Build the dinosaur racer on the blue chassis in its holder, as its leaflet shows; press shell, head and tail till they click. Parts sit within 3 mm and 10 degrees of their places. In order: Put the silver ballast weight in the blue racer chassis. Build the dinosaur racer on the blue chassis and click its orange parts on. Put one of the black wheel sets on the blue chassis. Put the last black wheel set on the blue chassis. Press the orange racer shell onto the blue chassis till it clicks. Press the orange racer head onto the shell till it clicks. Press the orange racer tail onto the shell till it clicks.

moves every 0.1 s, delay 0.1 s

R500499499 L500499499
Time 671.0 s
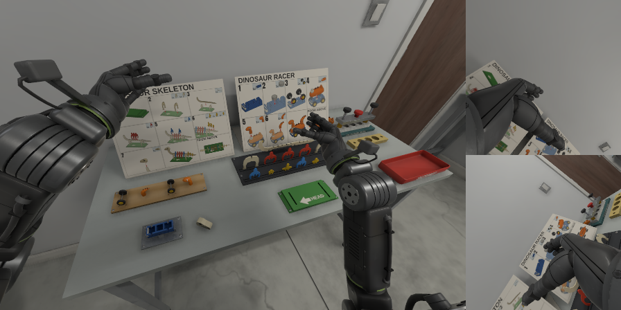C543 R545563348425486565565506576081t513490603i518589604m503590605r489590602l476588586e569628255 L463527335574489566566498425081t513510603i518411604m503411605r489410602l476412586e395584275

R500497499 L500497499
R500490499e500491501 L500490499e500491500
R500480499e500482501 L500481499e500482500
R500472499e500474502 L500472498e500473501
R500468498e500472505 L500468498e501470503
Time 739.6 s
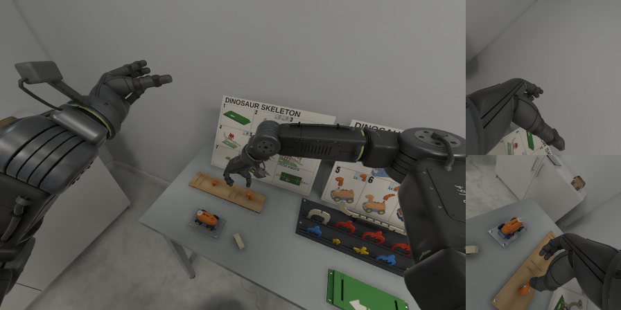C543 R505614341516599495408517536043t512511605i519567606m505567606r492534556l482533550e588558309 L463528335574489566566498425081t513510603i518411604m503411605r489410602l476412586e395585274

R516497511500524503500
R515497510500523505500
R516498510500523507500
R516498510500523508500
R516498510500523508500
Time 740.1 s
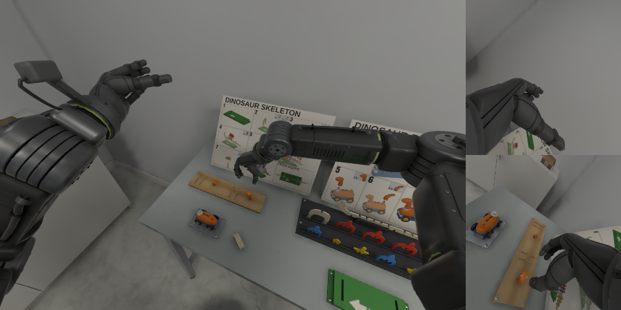C543 R511613346507599490426512566043t512511605i519567606m505567606r492534556l482533550e594557305 L463527335575489566566498425081t513510603i518411604m503411605r489410602l476412586e395585274

R515498510500523508500
R515498510500523508500
R515498510500522508500
R515499509500522508500
R515499509500522508500
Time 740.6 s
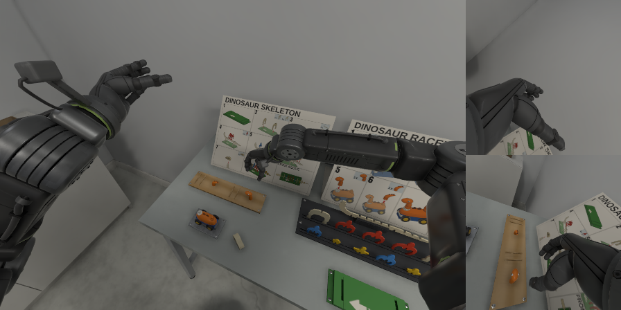C543 R517613350491599490451504587043t512511605i519567606m505567606r492534556l482533550e599559301 L463527335575489566566498425081t513510603i518411604m503411605r489410602l476412586e395585274

R515498509500523509500
R514498508500521508500e507501493
R512499507500518507500
R508499504501512504500
hold
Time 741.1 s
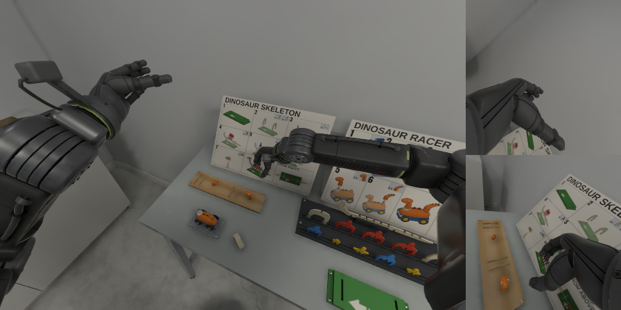C543 R523612355477597495480500598043t512511605i519567606m505567606r492534556l482533550e603561297 L463527335574489566566498425081t513510603i518411604m503411605r489410602l476412586e395585274

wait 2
R500499499500500500500
hold
B499505496
B499514488
B498525479
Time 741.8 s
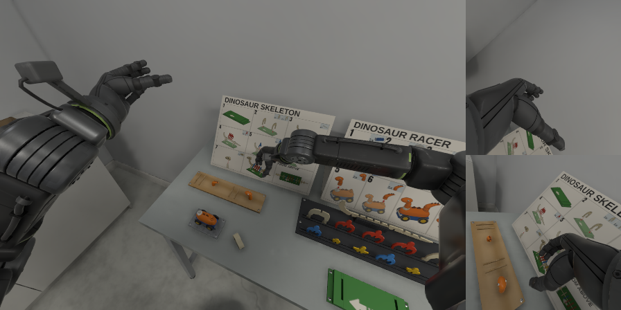C543 R523612355476597496483500599043t512511605i519567606m505567606r492534556l482533550e603561296 L463527335575490566566498425081t513510603i518411604m503411605r489410602l476412586e395585274

B497535471
R496499498 B496545463
B496553456
B496560450
B496565446
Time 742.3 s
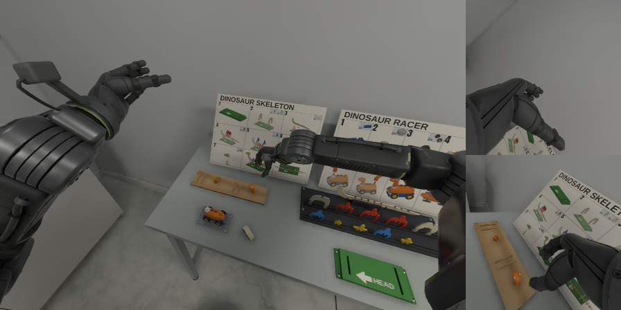C543 R523612355476597496483500599043t512511605i519567606m505567606r492534556l482533550e605561299 L463527335574489566566498425081t513510603i518411604m503411605r489410602l476412586e396585273

B496569442
B495571440
B495573440
B496572441
B496569442
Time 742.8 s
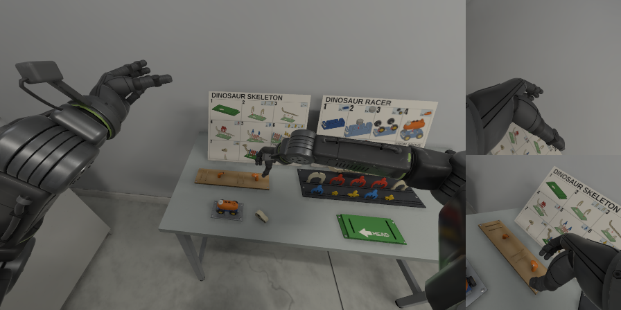C543 R524612355476597496483500599043t512511605i519567606m505567606r492534556l482533550e606561300 L463527335574489566566498425081t513510603i518411604m503411605r489410602l476412586e397585274

B496565445
B496560450
B496552456
B497544463
B497535471
